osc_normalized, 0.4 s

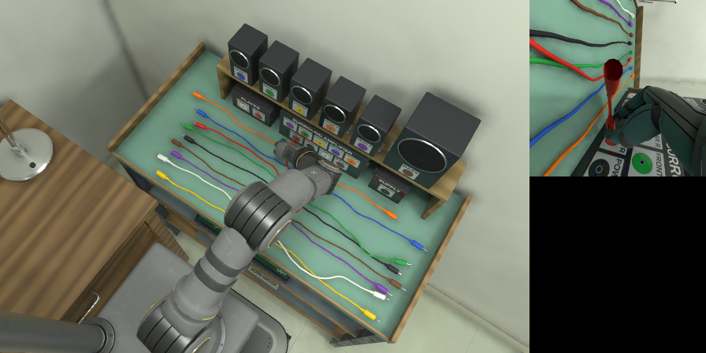R 573 77 33, 63 16 -76, -19 98 5, 3, tips 11 26 104, 14 47 106, 6 37 54. Base. Camera 111 -148 1062, 32 21 -92, 56 -83 0

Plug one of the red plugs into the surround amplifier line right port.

[0.036, -0.005, 0.004, 0.000, 0.000, 0.000, 1.00, 0.000, 0.000, 0.000, 0.000, 0.000, 0.000, 0.000, 0.000, 0.000, 0.000, 0.000, 0.000]
